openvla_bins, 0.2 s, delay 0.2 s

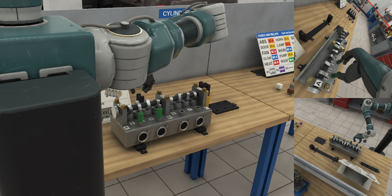R -29 -32 1060, -4 91 42, 89 -16 42, 33, tips 15 23 124, 24 71 125, 6 70 125, -10 41 64, -22 40 58. Base. Camera 640, 3 -91 -42

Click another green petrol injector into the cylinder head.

91 135 126 129 114 121 89 128 128 128 128 128 128 128 128 128 128 128 128 128 128 128 128 128 128
